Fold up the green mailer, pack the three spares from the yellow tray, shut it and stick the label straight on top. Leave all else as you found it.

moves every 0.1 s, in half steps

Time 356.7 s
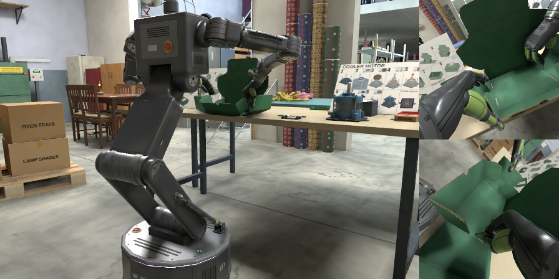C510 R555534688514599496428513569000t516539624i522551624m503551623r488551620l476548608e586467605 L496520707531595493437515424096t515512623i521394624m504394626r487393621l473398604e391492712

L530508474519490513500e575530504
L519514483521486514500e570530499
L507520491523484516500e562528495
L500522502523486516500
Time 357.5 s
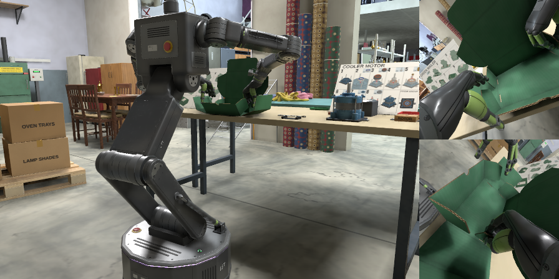C510 R555534688514599496428513568000t516539624i522551624m503551623r488551620l476548608e586467605 L497525705514597521446525420096t515512623i521394624m504394626r487393621l473398604e410500711

L489466511498502500500t500495502i500508502m500506500r500507500l500506503
L478436522500506502500t500489501i500517501m500512499r500513500l500511505
L484450527500522504500t500488501m500511500r500513500l500511505
L500480528498540504500t500489500i500510500m500512500r500513500l500512502
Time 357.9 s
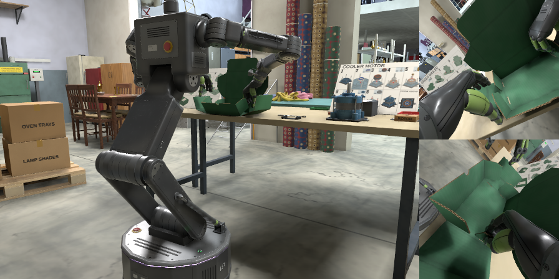C510 R555534688514599496428513568000t516539624i522551624m503551623r488551620l476548608e586467605 L494515709515597519436524427078t515501625i521411625m504406625r487407621l473410609e405494714

L508496529498548504500t500494500i500512500m500512500r500513500l500512501e435446515
L510502529498550506500i500513500m500512500r500513500l499511500
L510502529498552506500t500494499i500512500m500512500r500512500l499510500
L510502529498552504500t500490500i500510500m500512500r500512500l500503500
